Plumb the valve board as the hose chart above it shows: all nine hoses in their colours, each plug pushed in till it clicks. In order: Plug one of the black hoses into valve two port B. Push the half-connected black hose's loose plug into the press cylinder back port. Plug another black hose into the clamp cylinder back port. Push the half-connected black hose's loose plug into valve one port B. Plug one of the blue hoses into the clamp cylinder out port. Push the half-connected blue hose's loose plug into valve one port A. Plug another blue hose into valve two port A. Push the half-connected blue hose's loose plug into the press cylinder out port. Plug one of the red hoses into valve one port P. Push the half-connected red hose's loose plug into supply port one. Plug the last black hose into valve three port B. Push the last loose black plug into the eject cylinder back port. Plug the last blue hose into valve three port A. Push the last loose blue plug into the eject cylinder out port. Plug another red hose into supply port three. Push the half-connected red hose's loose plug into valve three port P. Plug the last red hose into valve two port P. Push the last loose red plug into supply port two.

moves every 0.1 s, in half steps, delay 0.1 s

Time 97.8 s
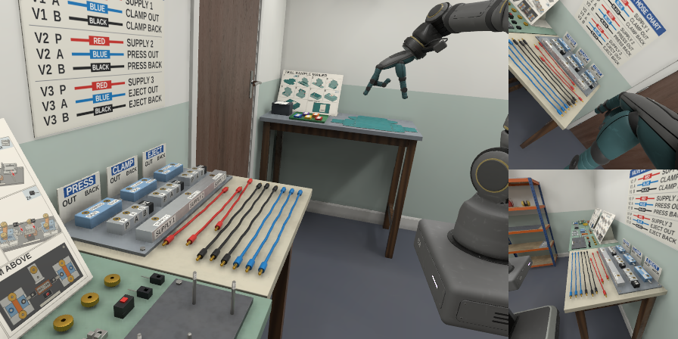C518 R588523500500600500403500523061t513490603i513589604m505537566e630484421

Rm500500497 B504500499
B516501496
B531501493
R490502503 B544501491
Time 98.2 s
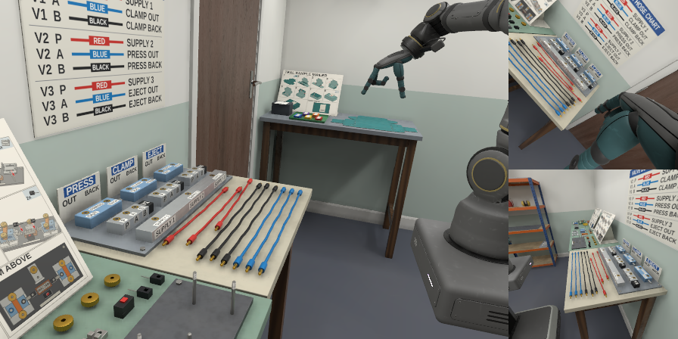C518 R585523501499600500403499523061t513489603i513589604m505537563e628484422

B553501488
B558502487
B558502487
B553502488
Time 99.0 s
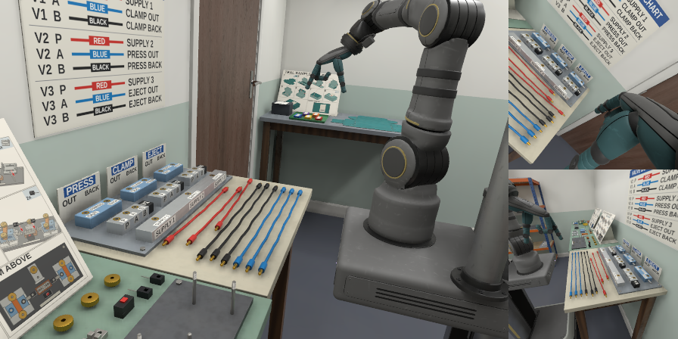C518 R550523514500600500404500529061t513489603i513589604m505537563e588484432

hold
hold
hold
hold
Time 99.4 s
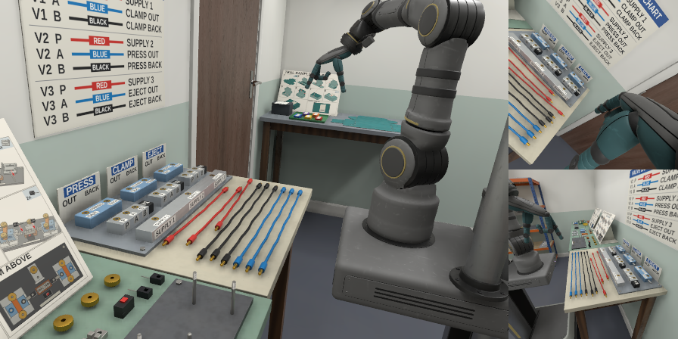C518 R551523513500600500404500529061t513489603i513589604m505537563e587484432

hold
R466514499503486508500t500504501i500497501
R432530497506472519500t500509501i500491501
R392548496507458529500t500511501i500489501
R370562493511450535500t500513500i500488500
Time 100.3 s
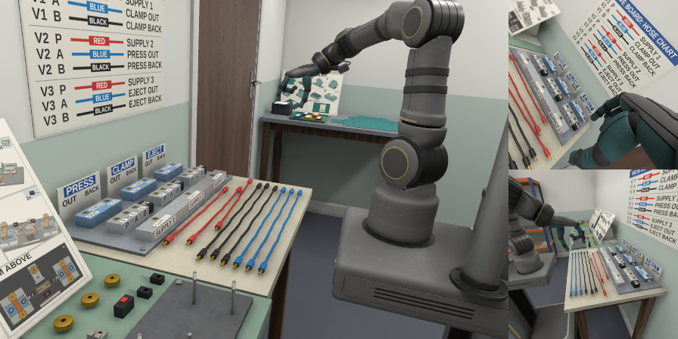C518 R525535512476597502403476493032t513508605i513569605m505537563e582484441

R361580481512440543500t500509500i500490500
R375574480512444541500t500508500i500495500
R401562482509454533500t500503500i500497500
R429544487508468525500
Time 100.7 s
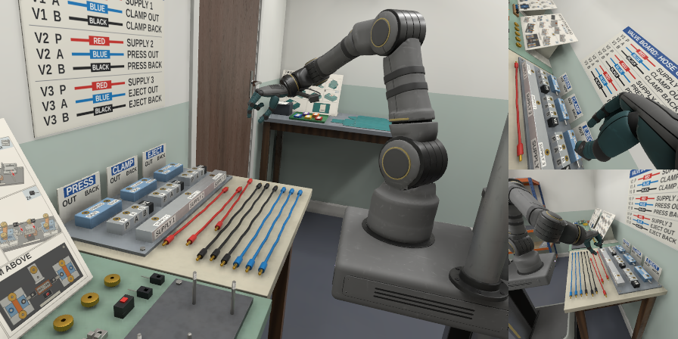C518 R502547509455589497418458461014t513520605i513557605m505537563e571489456

R459526492505482515500t500506498i500492498m500500499
Rt500502500i500499500m500500499
Rt500506499i500495499
Rt500499501i500503501m500500501
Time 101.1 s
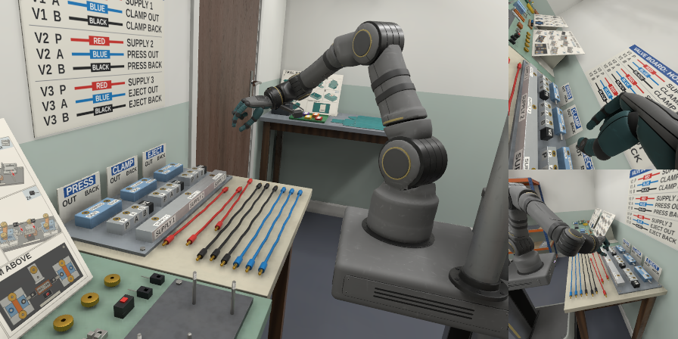C518 R492553507447584493429451449007t513525604i513552604m505537562e566494463

hold
hold
R490516499515502491500
R478534494530506483500t500499500
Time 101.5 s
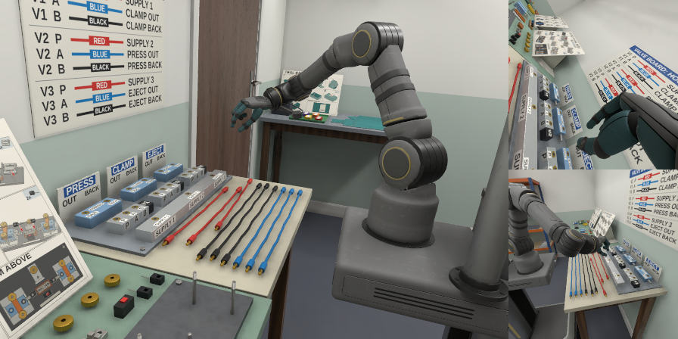C518 R492553507447584493430451448009t513524605i513555605m505537563e566494463

R467550489547510472500
R459558486558512465500
R455558484566514460500i499500500
R455554484568514458500
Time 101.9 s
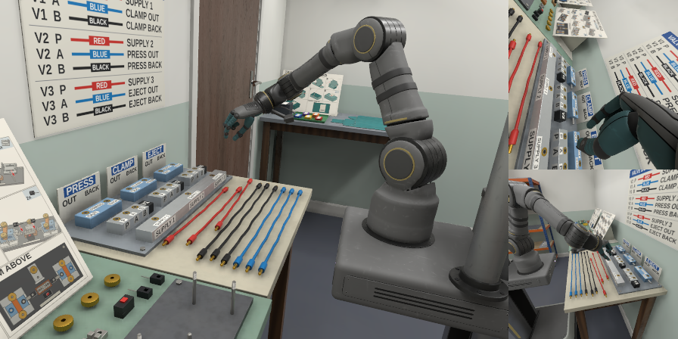C518 R487562507460590517421476443009t513524605i513555605m505537563e565492458

R457544484570516459500
R457536486570516459500
R457526486570514461500
R457516486570514461500
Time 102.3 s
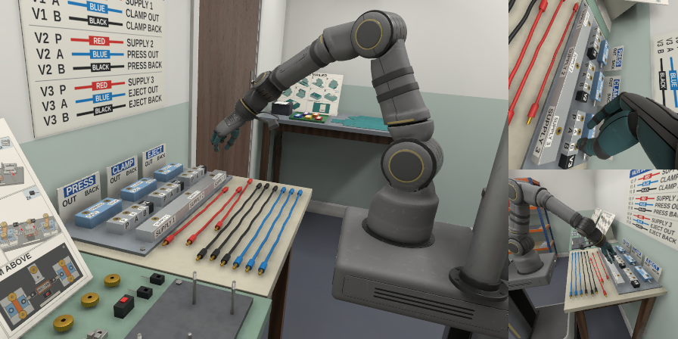C518 R482570505485584553416517449009t513524605i513555605m505537563e562490450

R456504482570514463500
R456494480572514463500
R456482478572514463500
R456470476574514461500e409578359
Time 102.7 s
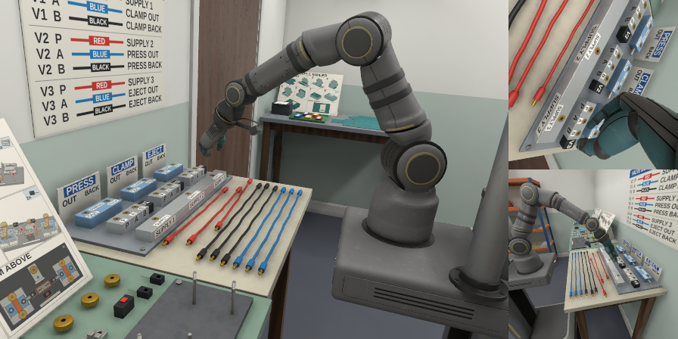C518 R476571503506560580421552467009t513524605i513555605m505537563e551493438

R457458470574514461500e419594364
R455450464574514461500
R456444456574516461500
R456444452572516461500
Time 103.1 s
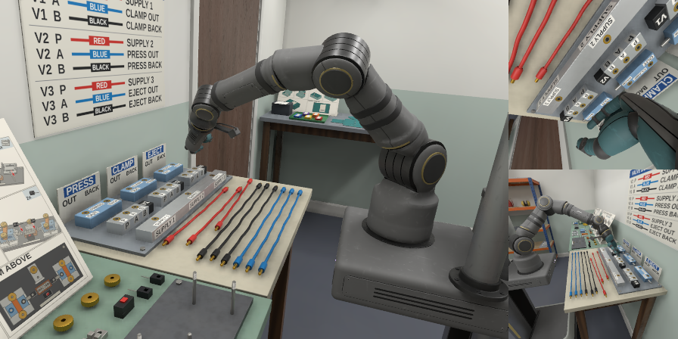C518 R470564499521522595434575497009t513524605i513555605m505537563e538505418

R462452454559514468500
R469462463545510474500
R480476476528506485500
R491488487515504493500
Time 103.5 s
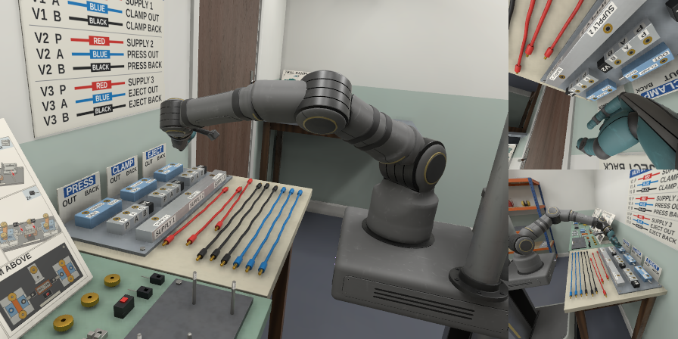C518 R464556492529488595449582526009t513524605i513555605m505537563e530520409

hold
hold
hold
hold
hold
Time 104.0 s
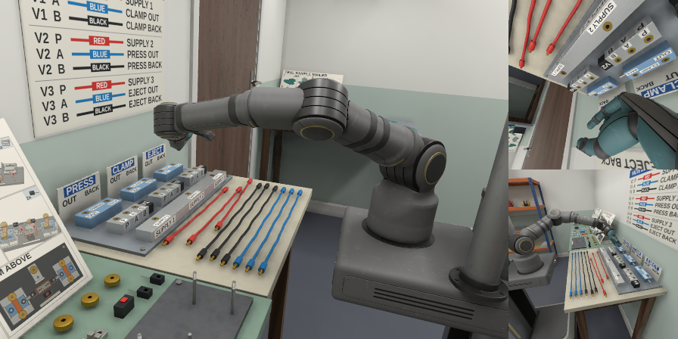C518 R463555491530484594451582530009t513524605i513555605m505537563e529523408

hold
R501498506
hold
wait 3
R497504492495492485500
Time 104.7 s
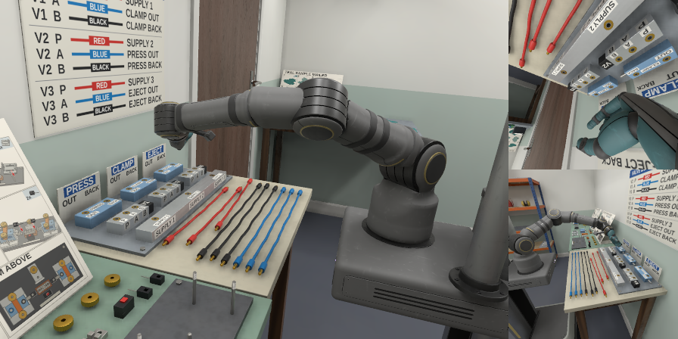C518 R463554492530484594451582530009t513524605i513555605m505537563e529523408

R496508478491482471500
R495512463484472454500
R499514452481466446500
R499516444480462440500
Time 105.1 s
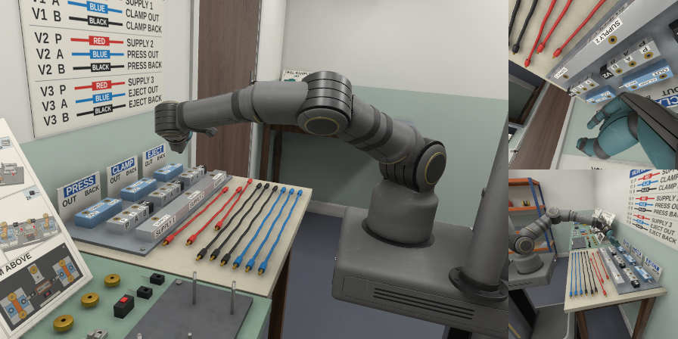C518 R462556488518485597463590521009t513524605i513555605m505537563e531521408

R502518440480462438500
R504518436480460436500
R508518434478460436500
R511518433478460436500
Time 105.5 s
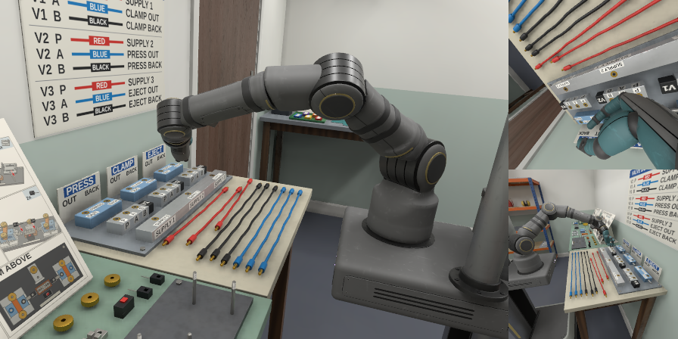C518 R462559478492494600493600505009t513524605i513555605m505537563e535513408

R515516431478462438500e519472508
R517516431478462438500
R518514433480462438500
R518512441481466444500
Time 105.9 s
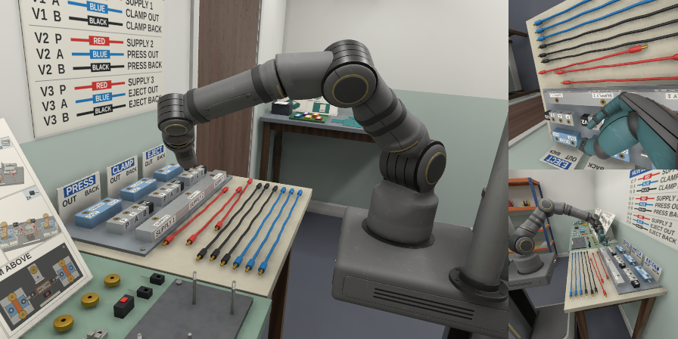C518 R463563466472513595528596495009t513524605i513555605m505537563e539508410

R517508453484474456500
R511504471491484471500
R505502486495492485500
R502502496
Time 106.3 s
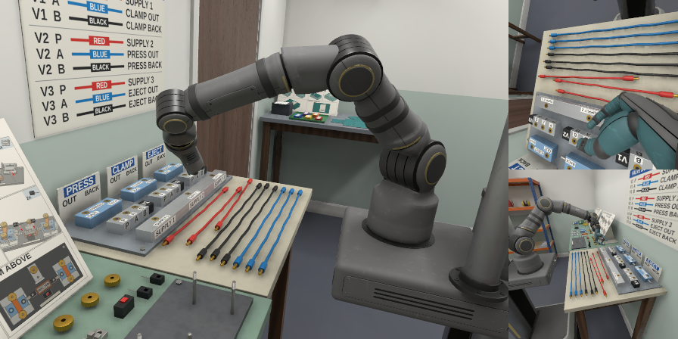C518 R465564459463528589551586494009t513524605i513555605m505537563e540506411

hold
hold
hold
R520508522495502485500
R542520544491504469500
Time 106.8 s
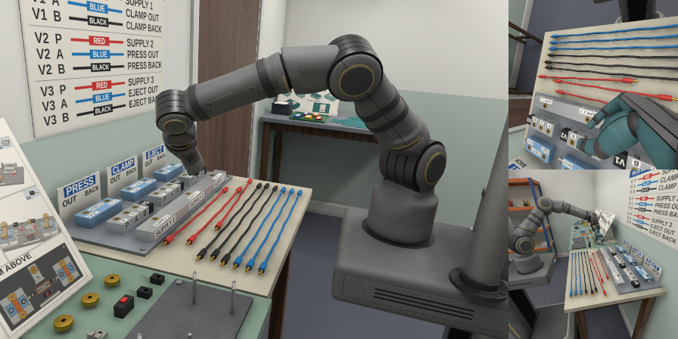C518 R465565458463529588552585494009t513524605i513555605m505537563e540506411

R567540573485504452500
R586556591480506440500
R596560604478506432500
R602554610477508427500e463524551
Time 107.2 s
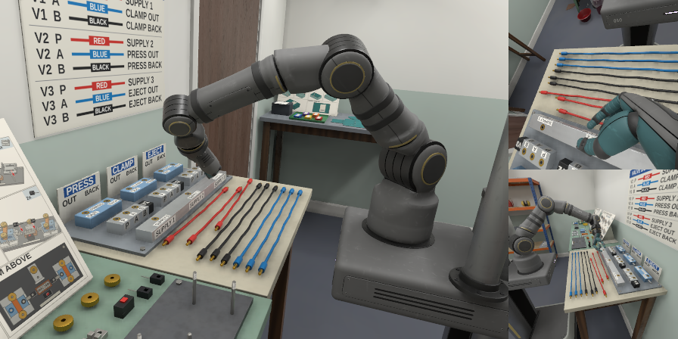C518 R476572469475544586572568486009t513524605i513555605m505537563e538505416

R604542612477508427500
R604532612477508427500
R608528609477508427500
R606532605478508432500
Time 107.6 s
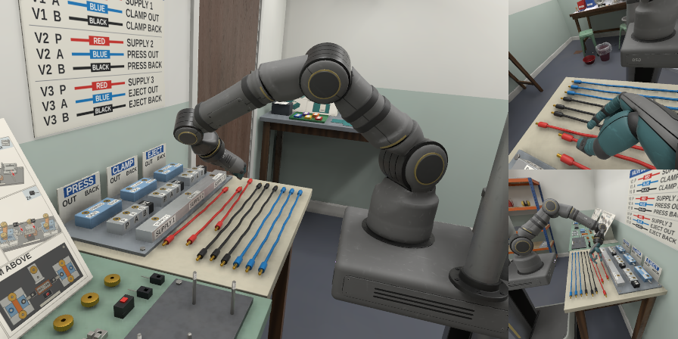C518 R494579487500560580592532476009t513524605i513555605m505537563e533509425

R585548595483506442500
R558564582488506457500
R528568561493504473500
R510562541
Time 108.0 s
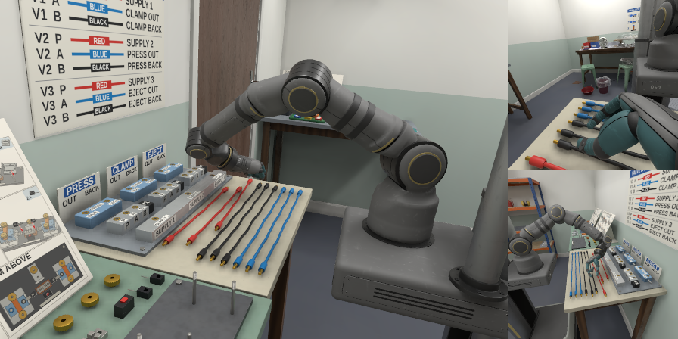C518 R507587502522564574596500471009t513524605i513555605m505537563e527517434

R502540522
R501522510
R500508504
hold
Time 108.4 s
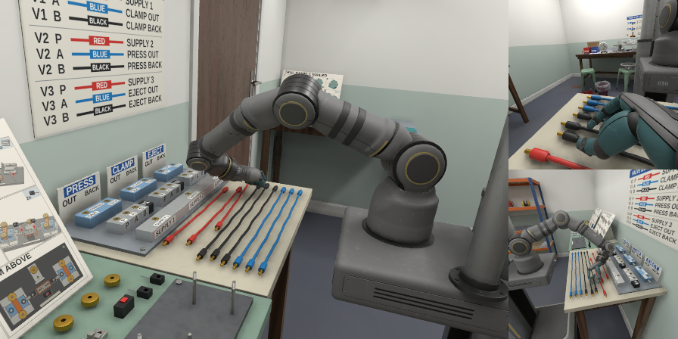C518 R508594505525564573595496471009t513524605i513555605m505537563e524524439

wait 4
R500498500
hold
hold
R499510506500502500500
R501518512500504500500e491522507
R502524518e491526511
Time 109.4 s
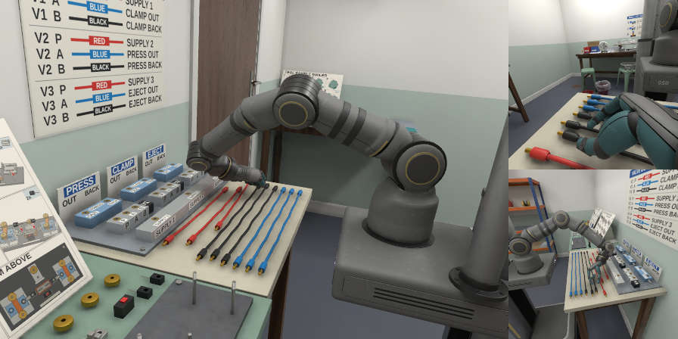C518 R508594505525564573596496471009t513524605i513555605m505537563e524525439

R504522520t500503500i501497500e493522511
R506518519t500506500i501494500e497514512
R505514515e497512508
Rt499505500i500494500
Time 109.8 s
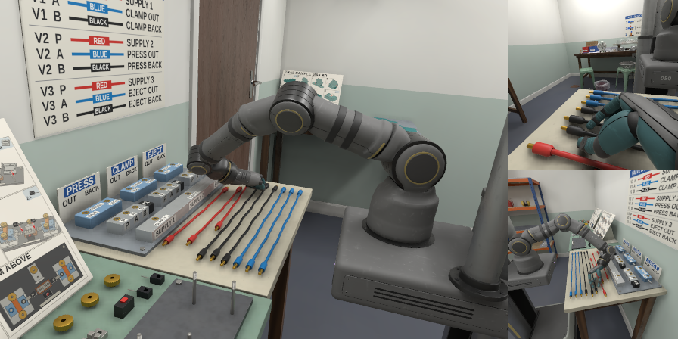C518 R509598508526564572595496469006t513526605i513552606m505537563e522528441

R503508506t498505500i500494500
Rt498505500i501494500
R502508504t498504499i501495499
Rt499510497i502490497m500500498
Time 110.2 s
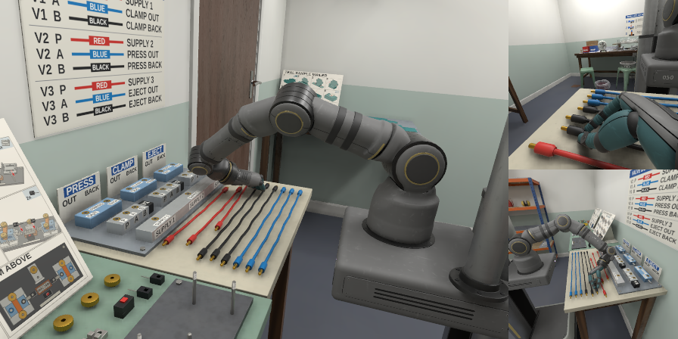C518 R509598509526564573595496469000t515530605i513547606m505537563e522529441

R502506504498502500500t498510497i501489497m500500497
R502500504
R502488502m500500498
R509458495498504504500
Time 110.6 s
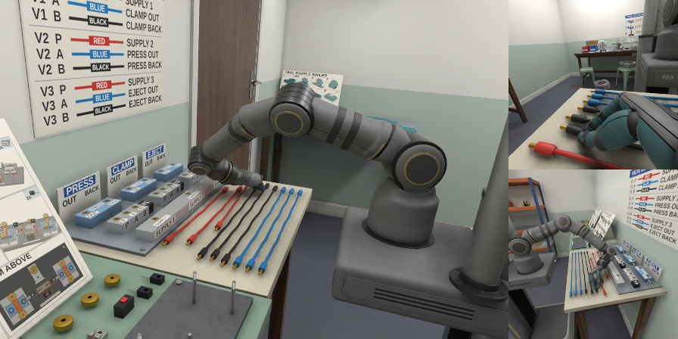C518 R509598509526564572595496469000t515530605i514545606m505537560e522529441

R518424484497510510500t499511497i502491497m500500498
R528400461494522524500
R534398443490534537500m500500498
R520412434487546547500m500500498
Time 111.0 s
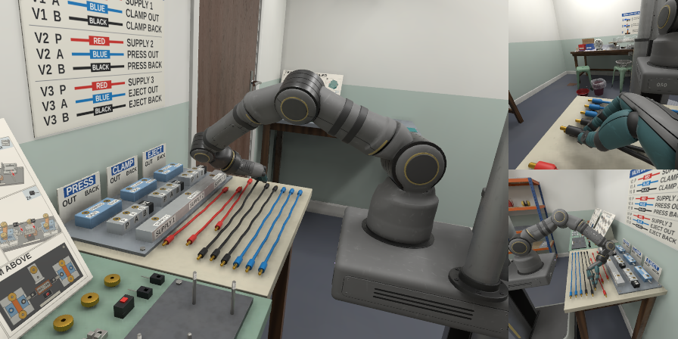C518 R511589507526566570593501464000t515530606i514545606m505537558e526520440

R498430436485552551500i501490497
R465450442485554553500e537456508
R438462452483554555500e521476514
R420472458483554555500m500500501
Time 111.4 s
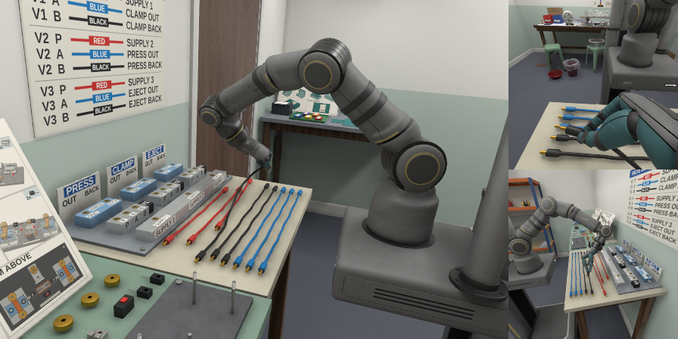C518 R512577496523578559578521441000t515531606i514545606m505537556e535506439

R409478463482554557500t498511497
R409484465484554557500
R411488467484556557500m500500501
R415492468484554557500
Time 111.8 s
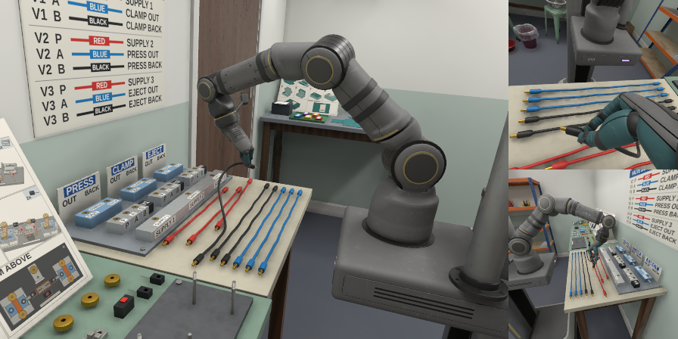C518 R498574489513588546548535420000t515531606i514546606m505537557e537504442

R415494468484554557500
R416496472484554559500
R416498476482554559500
R417498482482556559500
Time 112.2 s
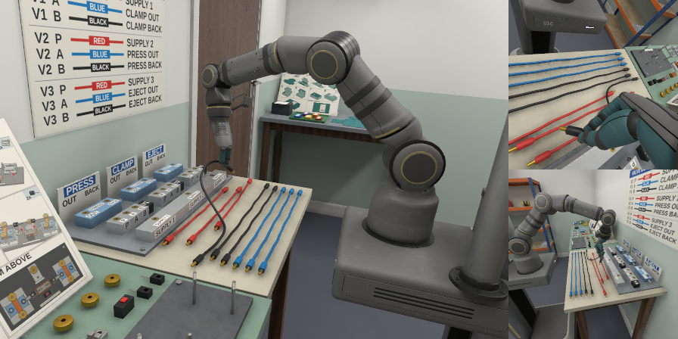C518 R484573484498593538511538408000t515531606i514546606m505537558e540502444

R417500488482554557500
R418500494484554557500t499511496
R419502502484554557500
R421502506484556557500e514490501
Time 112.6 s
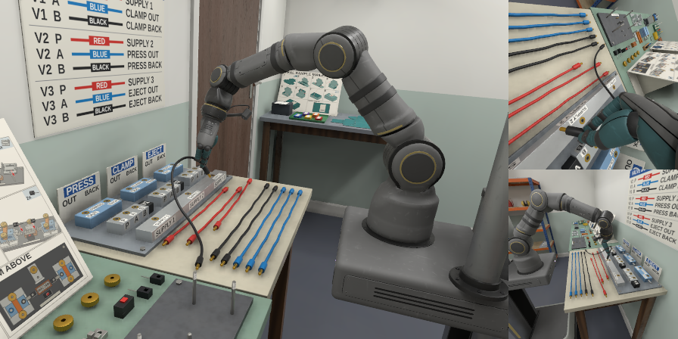C518 R470573481479592533473527408000t515531606i514546606m505537558e543499445

R424502513484556557500e512494503
R432500520484556559500
R439500524487554555500
R457510524490540541500
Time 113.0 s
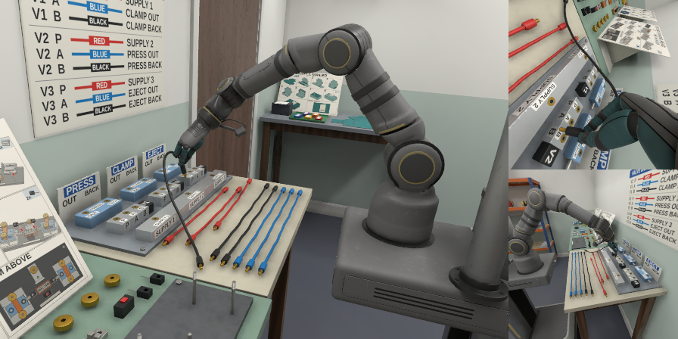C518 R457573482461585534441505419000t515531605i514545606m505537558e545498446

R476522516494526524500
R491522509
R498516504499506506500
Rm500500499
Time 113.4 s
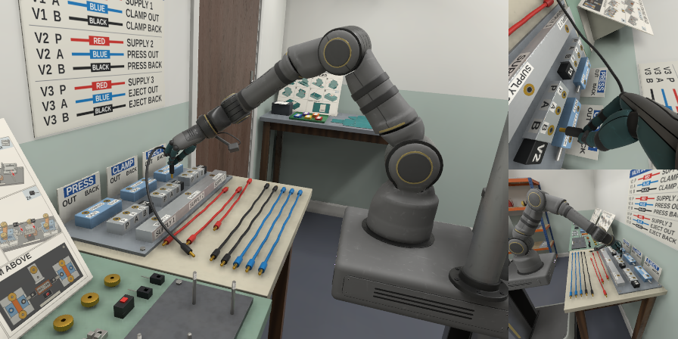C518 R452575485453579538428490431000t515531605i514545606m505537558e545499448

Rm500500498
hold
hold
hold
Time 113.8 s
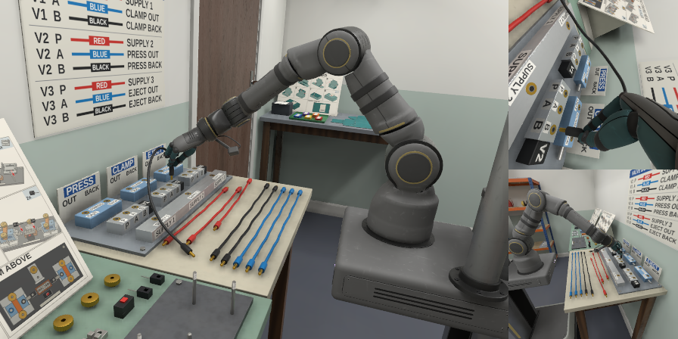C518 R451576485452579539427489432000t515531605i514545606m505537556e545499448

hold
Rm500500499
hold
hold
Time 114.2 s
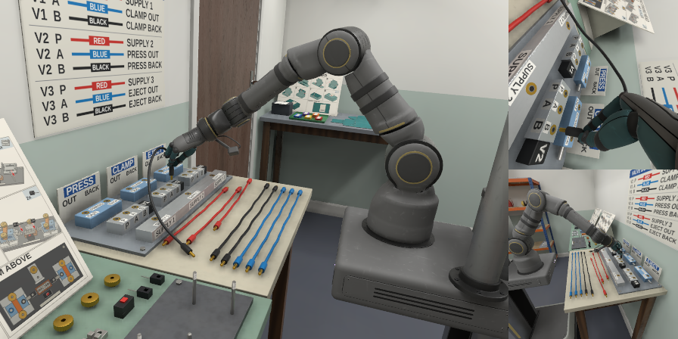C518 R451576485452579539428489432000t515531605i514545606m505537556e545499448

R498508502
R498518504
R496520504
R494518503
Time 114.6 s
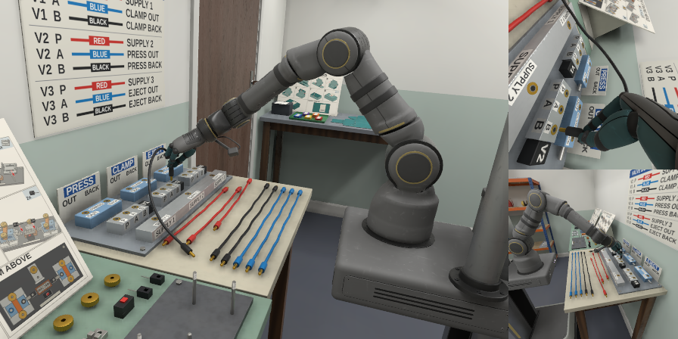C518 R451577486452579539427489432000t515531605i514545606m505537555e545499449

R492512503
R490510503
R490508503
R492510501
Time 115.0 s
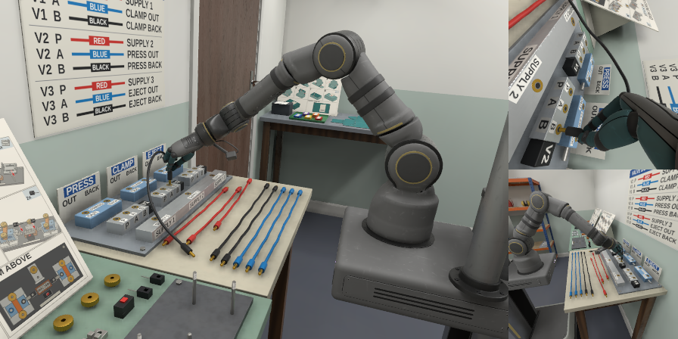C518 R450580486452579539428489432000t515531605i514545606m505537555e543501449

hold
R500506500
hold
hold
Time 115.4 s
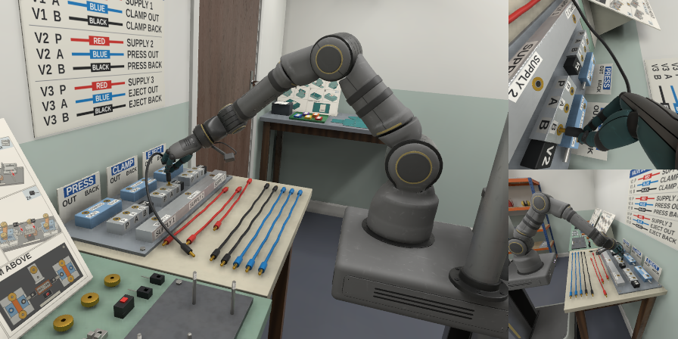C518 R449581486452579539428489432000t515531605i514545606m505537555e542502450

hold
R502506500m500500501
R504512500
R504516500m500500502
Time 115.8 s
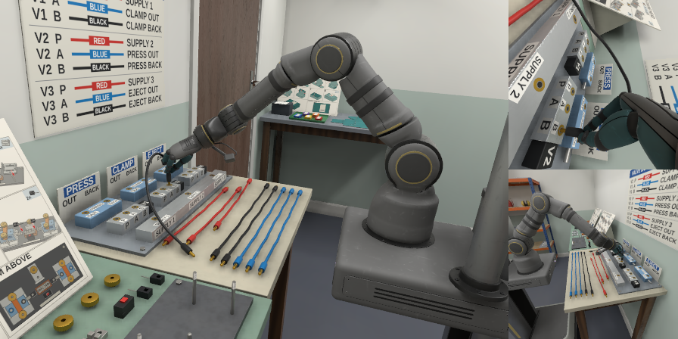C518 R449581486452579539428489432000t514531605i514545606m505537555e542502450

R504520502
R504522502
R504526502m500500501
R504528502
